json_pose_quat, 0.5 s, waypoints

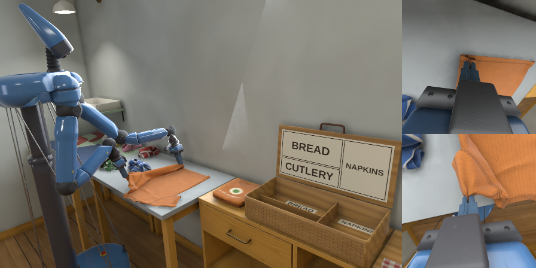R 294 -45 887, 26 17 -95, 30 -95 -8, 3. L 670 71 851, 18 -15 -97, 39 -90 20, 4. Base. Camera 213 -1698 1547, 32 91 -27, 93 -35 -7
{"right": {"position": [0.294, -0.045, 0.887], "rotation": [0.063, -0.977, -0.144, -0.144], "gripper": 0.003}, "left": {"position": [0.670, 0.071, 0.851], "rotation": [0.090, 0.972, 0.206, 0.072], "gripper": 0.004}, "base": [0.000, 0.000, 0.000]}

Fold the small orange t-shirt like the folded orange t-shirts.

{"right": {"position": [0.282, -0.019, 0.870], "rotation": [0.074, -0.984, -0.106, -0.119], "gripper": 0.002}, "left": {"position": [0.669, 0.076, 0.852], "rotation": [0.103, 0.971, 0.208, 0.064], "gripper": 0.000}}
